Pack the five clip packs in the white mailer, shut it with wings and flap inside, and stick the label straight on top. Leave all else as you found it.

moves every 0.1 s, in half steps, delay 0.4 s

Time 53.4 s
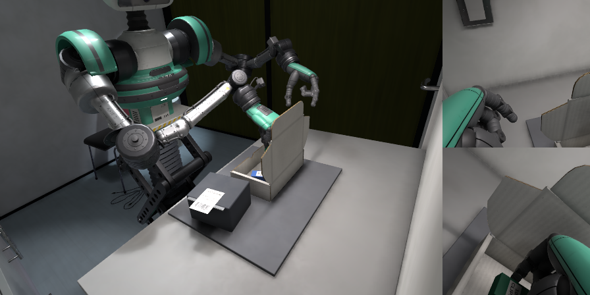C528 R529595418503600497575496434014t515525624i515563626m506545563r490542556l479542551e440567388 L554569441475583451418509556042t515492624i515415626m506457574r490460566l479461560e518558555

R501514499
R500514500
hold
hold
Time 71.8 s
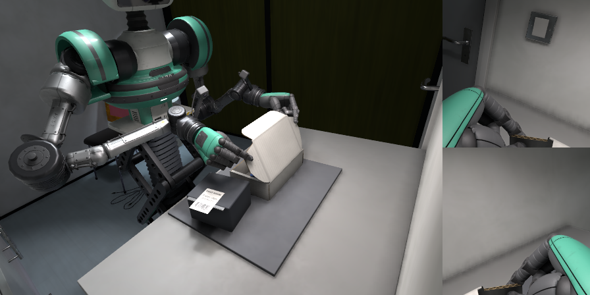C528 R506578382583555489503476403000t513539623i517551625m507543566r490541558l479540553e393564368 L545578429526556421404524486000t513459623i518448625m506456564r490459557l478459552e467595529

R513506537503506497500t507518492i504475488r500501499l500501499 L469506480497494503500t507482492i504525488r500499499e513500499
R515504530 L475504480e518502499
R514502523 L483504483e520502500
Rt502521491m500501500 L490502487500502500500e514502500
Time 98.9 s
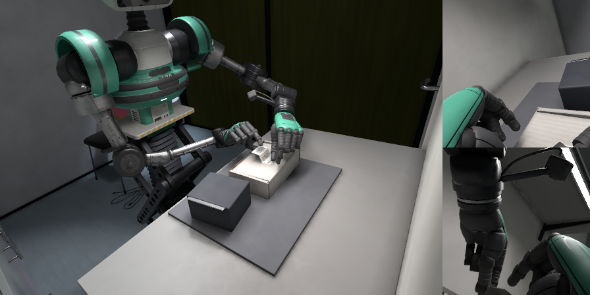C528 R517590415550527418511404475006t516531624i517560625m507544568r490542559l478540552e413594422 L526593400471587460489538592018t515475624i515429625m507456574r490460566l478461560e527565525

R494498503t499500500
R496498504t499501500r500501502 Lt497515501
R497500503t499502500l501499501
R497500503
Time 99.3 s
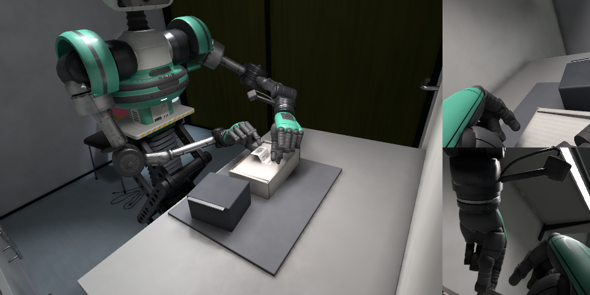C528 R516590415550527418512404475010t515528624i516561625m507544573r490539564l478540558e413594422 L526593400471587460489538592018t515476624i515429625m507456574r490460566l478461560e527565525

Rt499502500 Lt498516501
R499500501 L500510503
R499500501t498502500
Rt498502500
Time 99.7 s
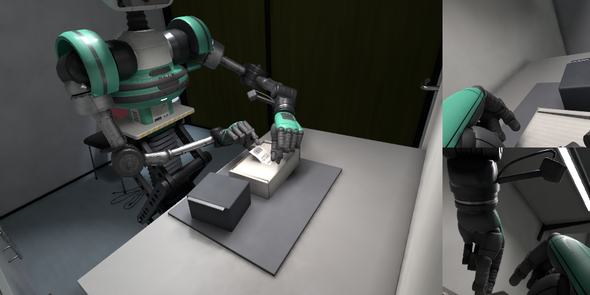C528 R515590416550527418511404475009t515528624i515561625m507544574r490540566l478539559e412595423 L527592400471587460489538592019t515476624i515429625m507456574r490460566l478461560e527565525

R499498501 Lt497516500
Rt498502499
Rt498502499
hold
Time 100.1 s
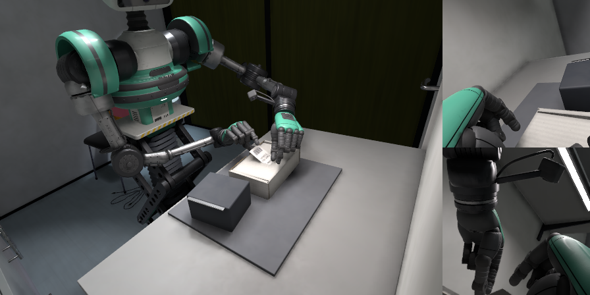C528 R515590416550527418511404475008t516529625i515561625m507544574r490540566l479539560e412595423 L527592400471587460489538592019t515477625i515429625m507456574r490460566l478461560e527565525

Lt496515501
R499500501 Lt496514501
R497500503
R497500503t501500500
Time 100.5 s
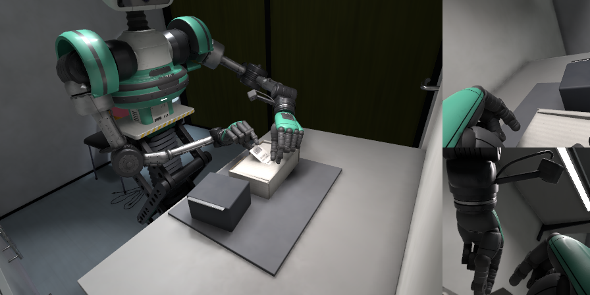C528 R514590416550527418511404475007t515530624i515561625m507544574r490540566l479539560e412595423 L527592400471587460489538592021t516478624i515429625m507456574r490460566l478461560e527565525

hold
hold
Rt501500500 Lt496513500
R500500503
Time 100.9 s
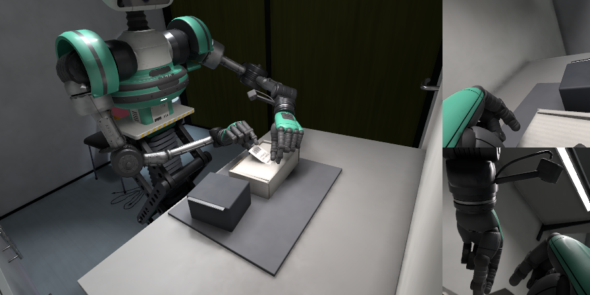C528 R514589417550527418511404475006t513531624i515561625m507544574r490540566l479539560e411595423 L527592400471587460489538592021t515479624i515429625m507456574r490460566l478461560e527564525

R497500503t501499500
R497500503 Lt496513501
hold
Lt496512501
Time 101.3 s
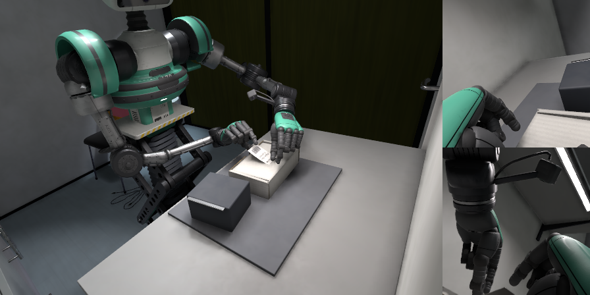C528 R514590417550527418511404475006t515531624i515561625m507544574r490540566l479539560e411595423 L526592400471587460489538592021t515479624i515429625m507456574r490460566l478461560e527565525

hold
hold
R499500501 Lt496512501
R497500503 Lt496511501
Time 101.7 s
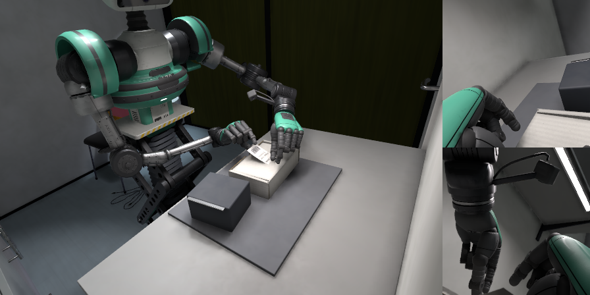C528 R513590417550527418511404475007t515530624i515561625m507544574r490540566l479539560e411595423 L526592400471587460489538592021t515479624i515429625m507456574r490460566l478461560e527565525

R497500503t499500500
hold
hold
Lt496511500
